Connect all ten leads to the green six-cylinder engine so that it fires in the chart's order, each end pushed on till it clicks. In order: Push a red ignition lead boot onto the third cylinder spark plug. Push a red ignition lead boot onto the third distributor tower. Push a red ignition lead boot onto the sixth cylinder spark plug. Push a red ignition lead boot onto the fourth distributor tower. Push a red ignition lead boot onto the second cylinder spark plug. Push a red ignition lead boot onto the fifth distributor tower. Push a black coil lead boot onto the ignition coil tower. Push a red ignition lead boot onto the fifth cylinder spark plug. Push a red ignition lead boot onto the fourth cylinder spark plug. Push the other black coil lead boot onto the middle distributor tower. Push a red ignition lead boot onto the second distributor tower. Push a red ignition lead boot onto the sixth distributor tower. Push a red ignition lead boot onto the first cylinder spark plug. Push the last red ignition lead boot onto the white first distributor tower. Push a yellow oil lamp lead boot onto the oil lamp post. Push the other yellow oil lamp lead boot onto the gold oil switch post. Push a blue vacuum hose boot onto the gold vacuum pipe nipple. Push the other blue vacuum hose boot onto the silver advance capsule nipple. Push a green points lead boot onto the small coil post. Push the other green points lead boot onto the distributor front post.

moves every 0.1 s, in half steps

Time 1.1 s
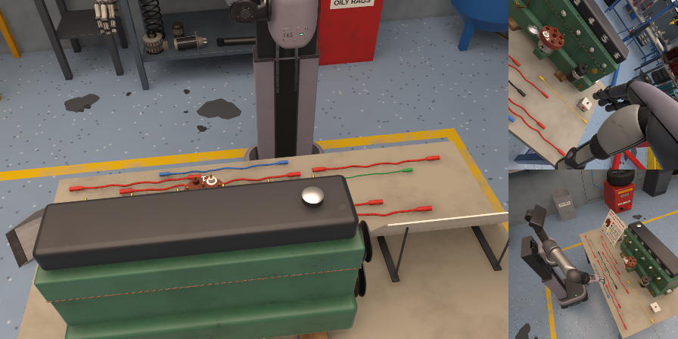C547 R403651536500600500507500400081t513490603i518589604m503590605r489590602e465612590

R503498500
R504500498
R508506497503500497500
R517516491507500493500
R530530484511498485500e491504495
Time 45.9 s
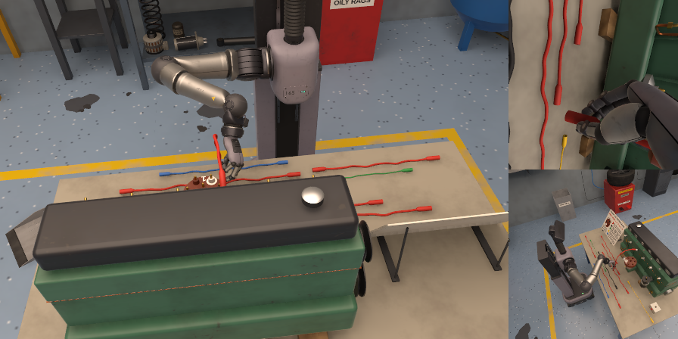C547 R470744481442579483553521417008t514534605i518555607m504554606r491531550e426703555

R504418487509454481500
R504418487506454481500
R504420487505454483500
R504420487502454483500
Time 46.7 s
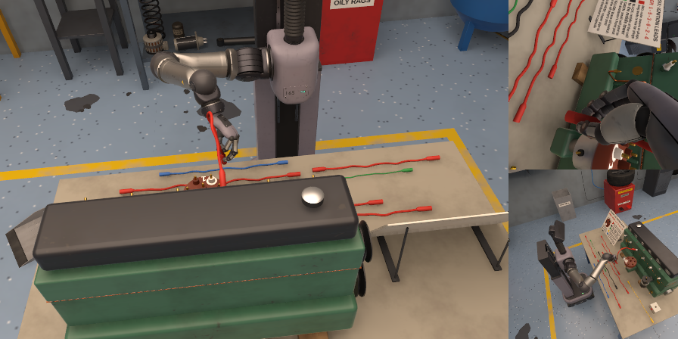C547 R472718476472589465590511457008t514534605i518555607m504554606r491531549e426700558

R504420487495452487500e513484480
R504422487492452488500
R502422489490452491500
R502422489488452492500
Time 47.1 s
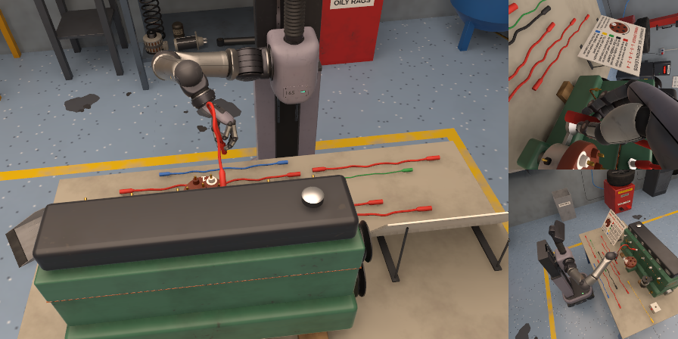C547 R472707473488590457598504481008t514534605i518555607m504554606r491531549e428697554

R504422487488452492500
R504426487488456492500
R504446490491468495500
hold
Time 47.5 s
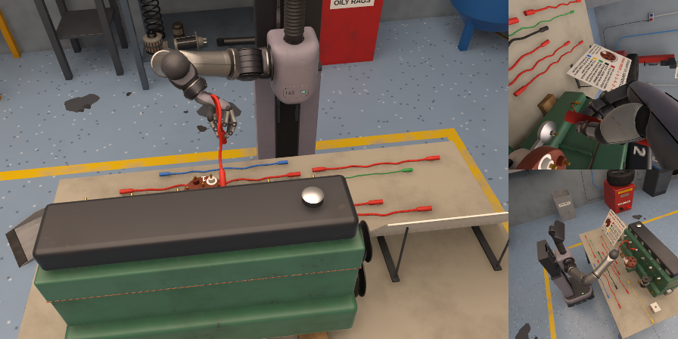C547 R473695471503587451600499505008t514534605i518555607m504554606r491531549e432693550

hold
hold
R501498501500498500500
hold
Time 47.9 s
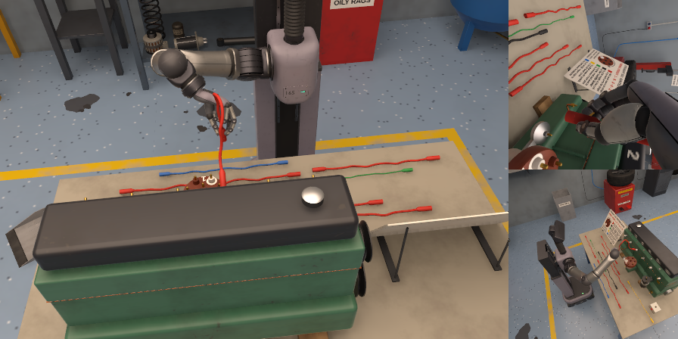C547 R473694471505586450600499508008t514534605i518555607m504554606r491531549e432692549

hold
hold
hold
hold
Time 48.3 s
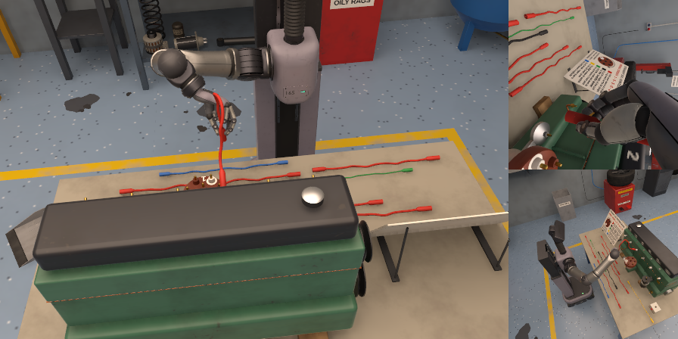C547 R473694471505586450600499509008t514534605i518555607m504554606r491531549e432692549

hold
hold
B506497500
B519490500
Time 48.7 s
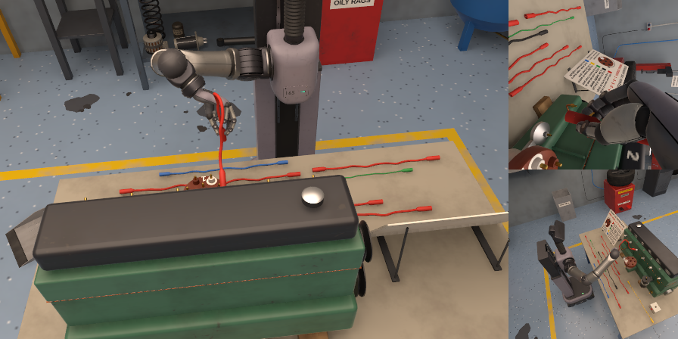C547 R473693471505586450600499509008t514534605i518555607m504554606r491531549e432693549

B534482501
B544477501
B547475501
B543477500
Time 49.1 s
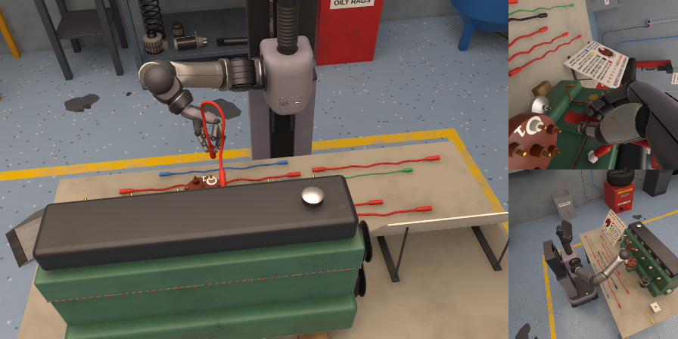C547 R466694453506586450600499509008t514534605i518555607m504554606r491531549e425693532

B533483500
B518491500
hold
hold
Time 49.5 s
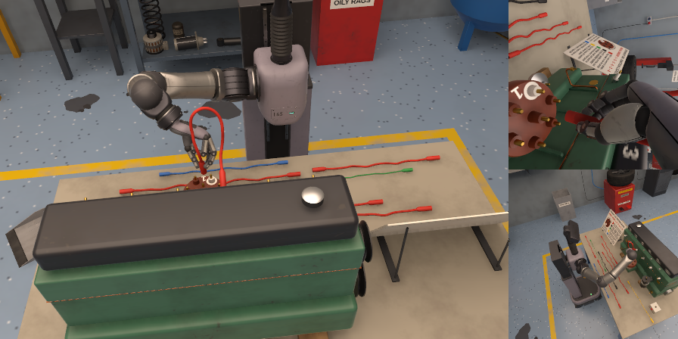C547 R462694443506586450600499509008t514534605i518555607m504554606r491531549e421692522

R503496506
hold
hold
hold
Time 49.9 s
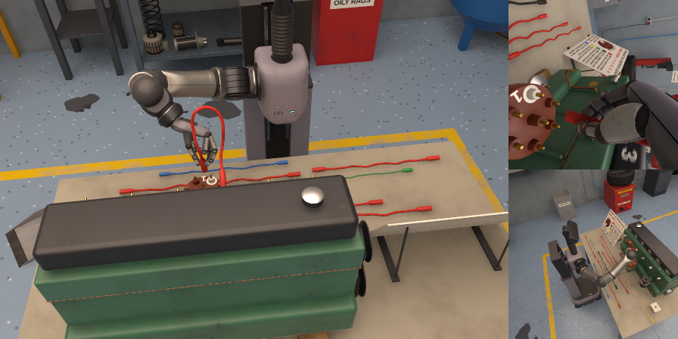C547 R463694444506586450600499509008t514534605i518555607m504554606r491531549e422693522

hold
hold
R506506487496490499500
R510514474490480499500
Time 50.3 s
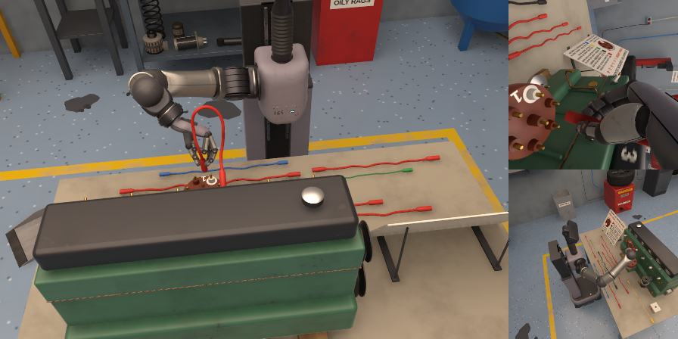C547 R463694444506586450600499510008t514534605i518555607m504554606r491531549e422693522

R514522461486472498500
R516524455484470499500
R516524453483468498500
R516522455484470499500
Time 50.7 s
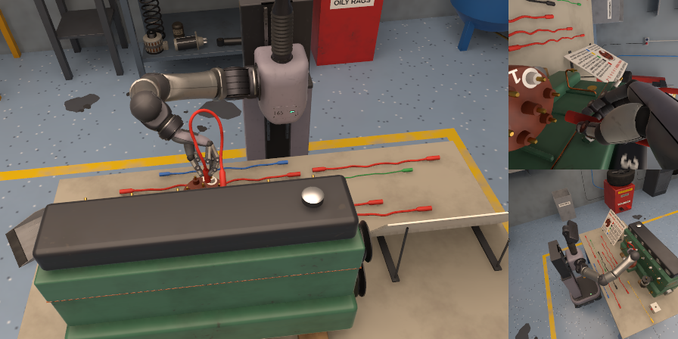C547 R465697437515582445597499525008t514534605i518555607m504554606r491531549e424693517

R511518467487478499500
hold
R505502494497494500500
hold
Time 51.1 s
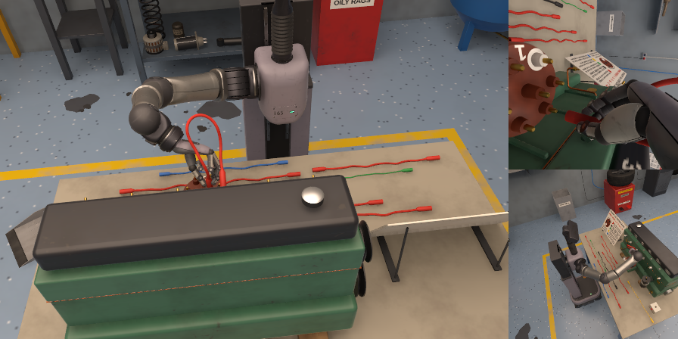C547 R466700433521579442594500534008t514534605i518555607m504554606r491531549e427694514

hold
hold
R503508503500500503500
R504514504499500504500
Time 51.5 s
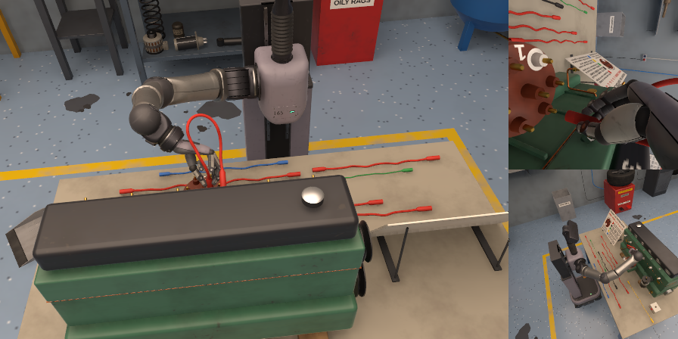C547 R466700433521579442594501535008t514534605i518555607m504554606r491531549e427694514

R504518504497500506500
R503516503499500504500
R503516503
R501514501
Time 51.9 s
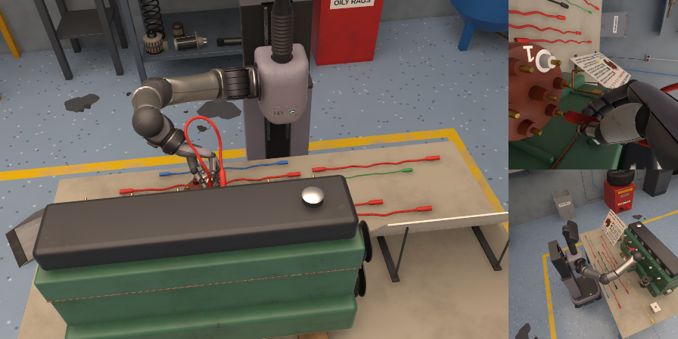C547 R467703433519579442594503535008t514534605i518555607m504554606r491531549e426695515

R501516501
R501516501
R501516501
R501516501
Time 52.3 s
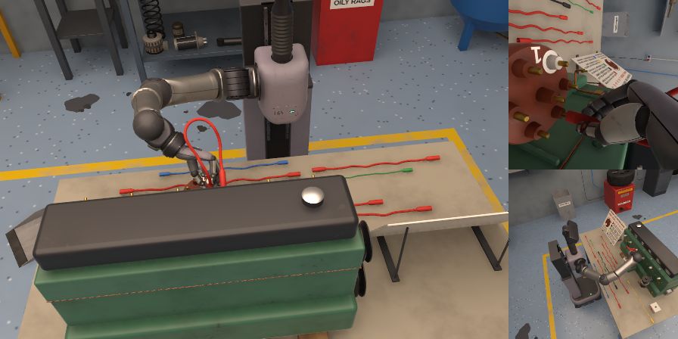C547 R466705434519579442594503535008t513534605i518555607m504554606r491531549e425696515

R503514500
hold
hold
hold
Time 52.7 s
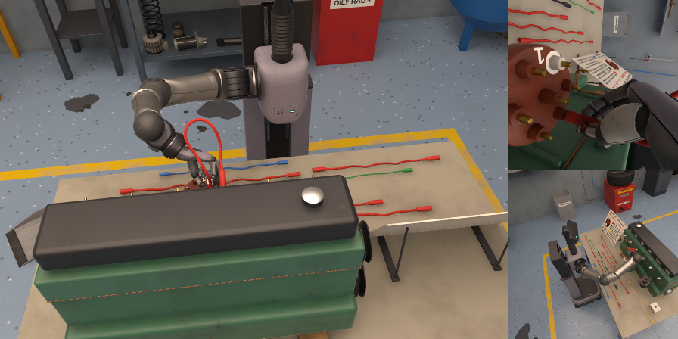C547 R466706434520579442594503535008t513534605i518555607m503554606r491531549e425696515

Rt500505498i501493498m502497499r500502506
Rt502517493i500487496m501492497r500503504
Rt503527486i499482493m501487494r500503502
Rt504531483i498481492m500485492r500501498
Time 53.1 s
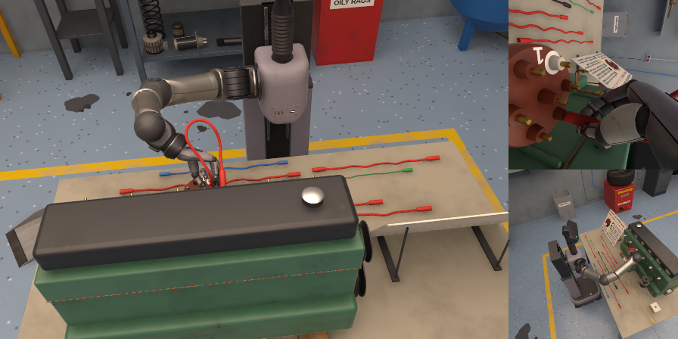C547 R467706434520579442594502535007t512533605i520553606m505554605r491534552e425696515

R500506500
Rm499485493r500500498
R501508499r500501498
R501512499i497483493
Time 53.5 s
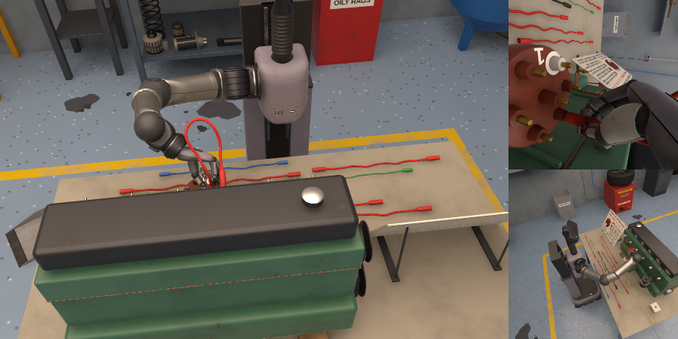C547 R467706434520579442594502535007t512533605i520552606m504553605r491535549e424696516

R501518499
R500524497r500501499
R501528496
R501534496
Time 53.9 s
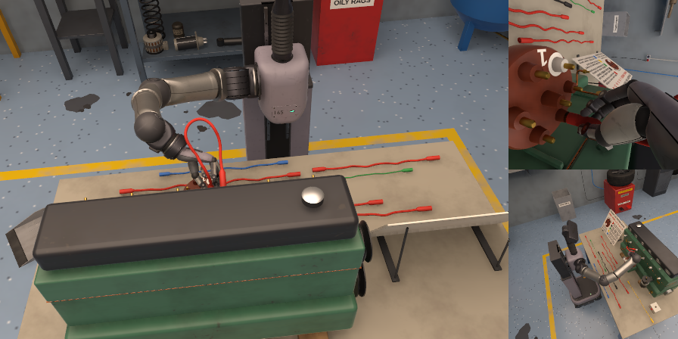C547 R467707434520578441594502535006t510533604i519551605m504553605r491536547e424697516

R503536494
R501532493
hold
hold
R501520493
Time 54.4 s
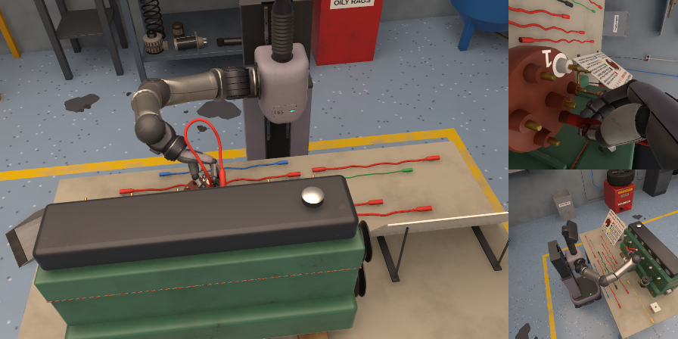C547 R467708434520578440594502535006t509533604i519550605m503553605r491536547e423698516

R501512493
R501506493
R503500494
R501494496
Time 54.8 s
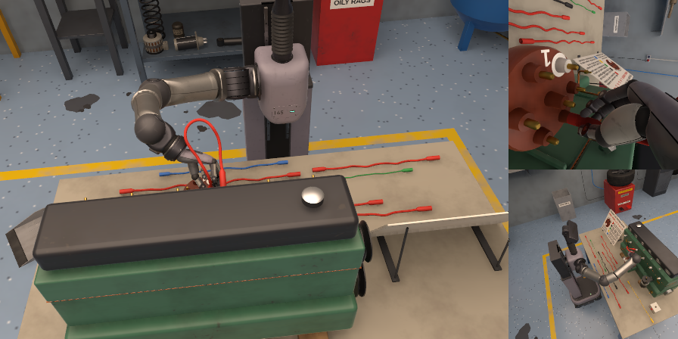C547 R467708434520579442594502535006t510533604i520550605m503553605r491536548e424697516

R501488496
R503488497
hold
hold
hold
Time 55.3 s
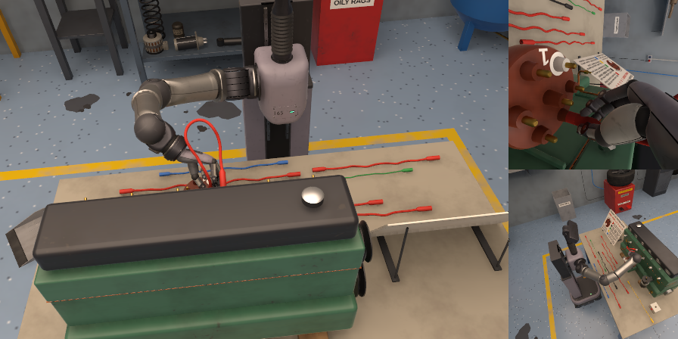C547 R467708434519580443594503535006t512533605i520551605m504553605r491536548e425696515

Rt504528486i498486495m501488494
Rt502512494i499495498m501495497r500499503
Rt501494499i500504500m501503500r500498506
Rt500487500i500507500m500506500r500498506
Rt500486500i500507500r500499506
